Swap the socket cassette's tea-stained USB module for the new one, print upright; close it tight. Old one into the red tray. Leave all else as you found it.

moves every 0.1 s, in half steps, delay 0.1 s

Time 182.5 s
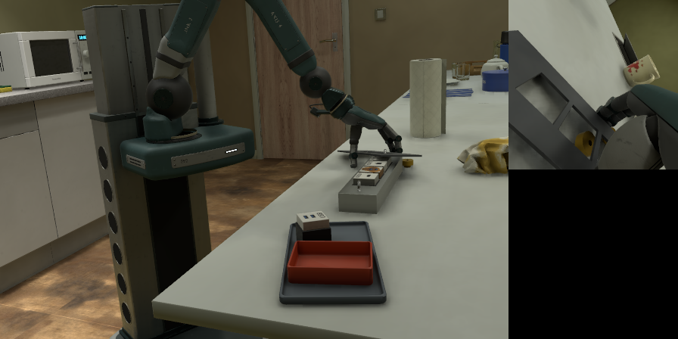C514 R570575554513596477598491518092t515490623i521598626m505595626e485453563

R500500500t500499500i500501500m500501500
Rt500498500i500503500m500503500
Rt500496499i500503500m500505500
Rt500493496i500509496m500515497
Rt500494497i500508496m500514497
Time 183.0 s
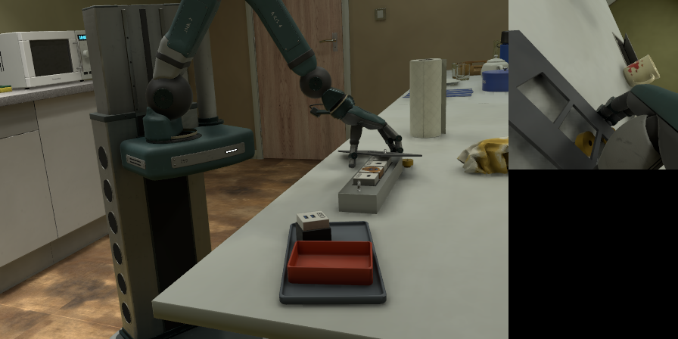C514 R570575555513596477598491518096t515485622i521604625m505599626e485453563

Rt501497498i500508496m500510497
Rt500501500i500502499m500503499
hold
Rt500502501i500498501
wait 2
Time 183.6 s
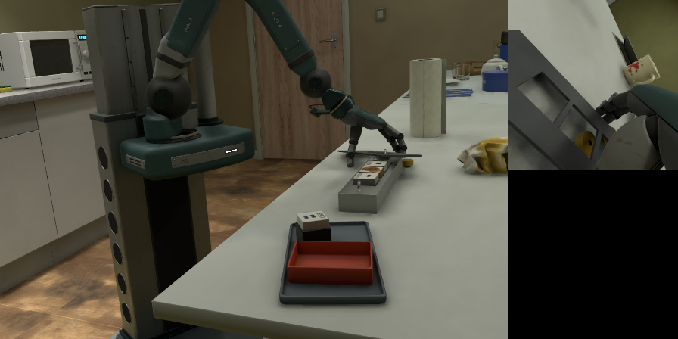C514 R570575555513596477598491518096t515483620i521610622m504611624e485453563

R498484499
R498464499t500504502i500495503m500493502
R498438496t500511504i500489504m500487502
R499424490499502502500t500511503i500488503m500487501
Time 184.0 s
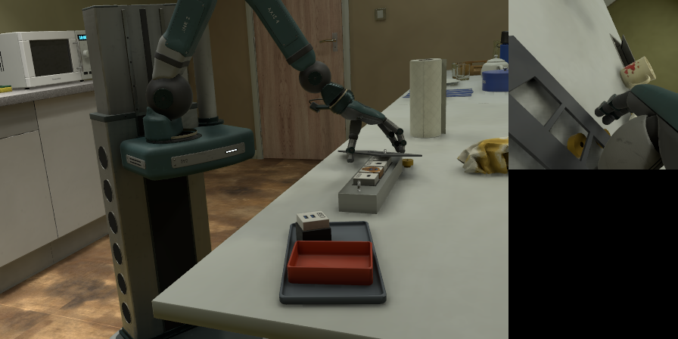C514 R569568554513596477598491518096t515486622i521607624m504605625e480451564

R492430464502510504500t500510502i500488501m500487500
R484452435505520503500t500506501i500493499m500488500
R478474411507528504500t500502500m500489500
R478490401507530504500t500503500i500492499m500495500
